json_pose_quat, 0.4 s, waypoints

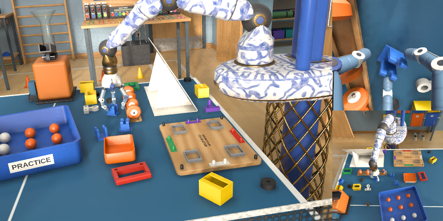R 629 -149 42, -1 -1 -100, 88 -47 0, 61, tips 0 -39 147, 33 19 146, -33 19 146. Base. Camera 604 1261 566, -13 -92 -37, -99 16 -5
{"arm": {"position": [0.629, -0.149, 0.042], "rotation": [0.002, 0.858, 0.513, -0.004], "gripper": 0.061, "thumb": [0.000, -0.039, 0.147], "index": [0.033, 0.019, 0.146], "middle": [-0.033, 0.019, 0.146]}, "base": [0.000, 0.000, 0.000]}

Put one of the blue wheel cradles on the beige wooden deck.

{"arm": {"position": [0.629, -0.148, 0.033], "rotation": [0.002, 0.859, 0.513, -0.003], "gripper": 0.060, "index": [0.034, 0.019, 0.147], "middle": [-0.034, 0.019, 0.147]}}
